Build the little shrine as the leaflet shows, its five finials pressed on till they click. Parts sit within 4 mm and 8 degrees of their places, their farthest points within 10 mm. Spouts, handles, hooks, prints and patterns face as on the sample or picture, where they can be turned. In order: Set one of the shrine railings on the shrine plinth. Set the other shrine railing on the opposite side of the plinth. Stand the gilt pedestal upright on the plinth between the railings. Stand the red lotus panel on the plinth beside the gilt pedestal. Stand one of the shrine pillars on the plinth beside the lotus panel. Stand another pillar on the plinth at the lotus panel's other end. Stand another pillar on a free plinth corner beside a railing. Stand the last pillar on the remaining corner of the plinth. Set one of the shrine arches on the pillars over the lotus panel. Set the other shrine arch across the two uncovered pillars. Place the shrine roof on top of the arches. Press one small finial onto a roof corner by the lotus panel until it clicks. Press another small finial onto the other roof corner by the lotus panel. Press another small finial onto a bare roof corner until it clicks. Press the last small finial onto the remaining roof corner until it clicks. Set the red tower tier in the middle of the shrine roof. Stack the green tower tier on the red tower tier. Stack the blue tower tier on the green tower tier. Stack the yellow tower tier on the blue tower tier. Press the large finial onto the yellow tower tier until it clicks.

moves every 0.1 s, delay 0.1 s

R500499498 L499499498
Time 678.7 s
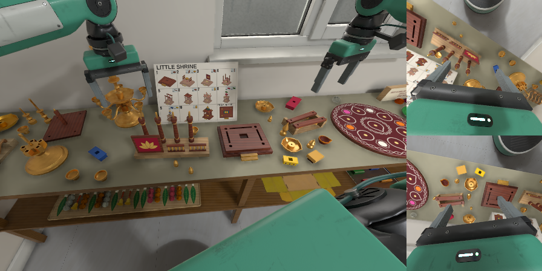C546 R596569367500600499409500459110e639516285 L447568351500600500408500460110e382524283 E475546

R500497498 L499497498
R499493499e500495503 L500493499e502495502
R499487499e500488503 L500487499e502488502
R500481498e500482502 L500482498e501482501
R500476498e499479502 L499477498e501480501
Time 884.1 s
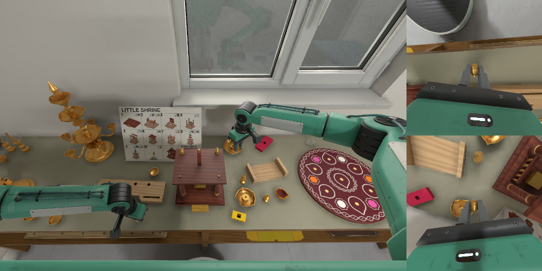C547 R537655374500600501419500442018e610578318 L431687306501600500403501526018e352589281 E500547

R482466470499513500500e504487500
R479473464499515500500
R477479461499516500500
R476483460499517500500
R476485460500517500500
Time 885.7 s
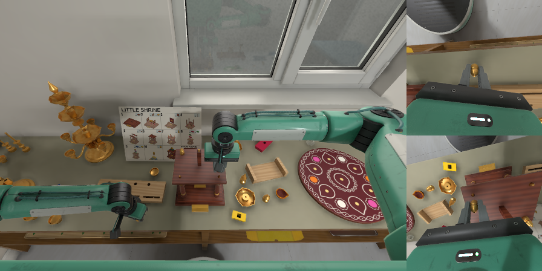C547 R512637333500600500400500501018e605574322 L431687306501600500403501526018e352589281 E500547

R502506490
R502507495
R501507498
R501506499
R501505499
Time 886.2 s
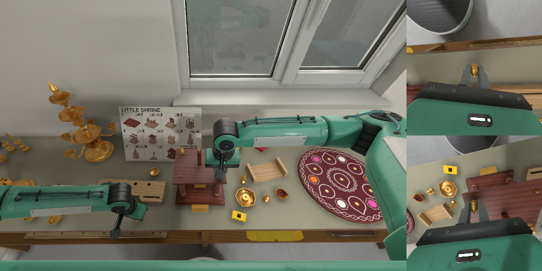C547 R512640330500600501400500501018e605576321 L431687306501600500403501526018e352589281 E500547

R501504499
R501504499
R501505499
hold
hold
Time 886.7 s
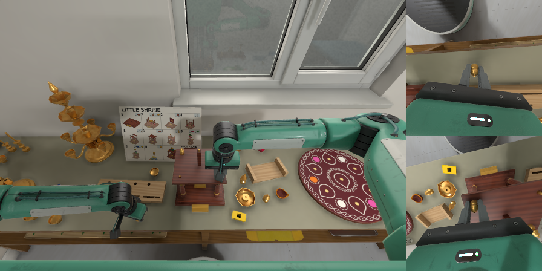C547 R512643330500600501400500501018e605577321 L431687306501600500403501526018e352589281 E500547

R501501499
R501500499500500500510
R501500499500500500506
R501499498
R501494499
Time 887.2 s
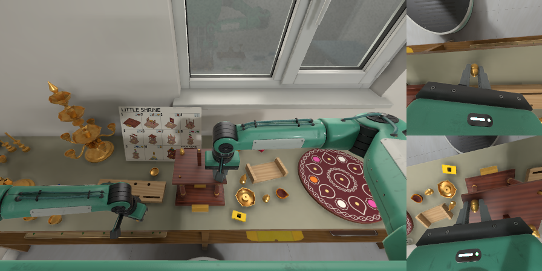C547 R512643330500600501400500501024e605578321 L431687306501600500403501526018e352589281 E500547

R501490500
R500492500
hold
hold
R501499499501500500476
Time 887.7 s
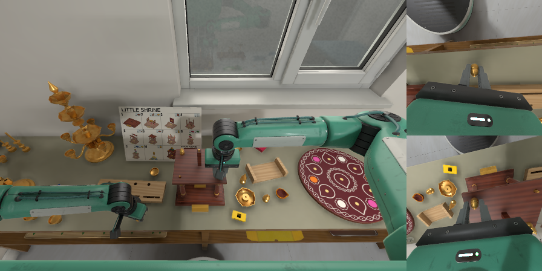C547 R512640330500600501400500501024e605576321 L431687306501600500403501526018e352589281 E500547

hold
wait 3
R501500499
R501502499
R501507499
R501512499e498503500
